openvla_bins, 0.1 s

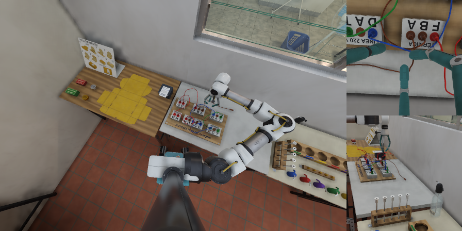R 301 -108 1004, 1 36 93, -66 -70 27, 34, tips 0 -40 200, 14 8 200, -13 8 200. Base. Camera 1107, 0 -36 -93

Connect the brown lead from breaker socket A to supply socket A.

146 126 126 127 126 120 50 128 128 128 128 128 128 128 128 128 128 128 128
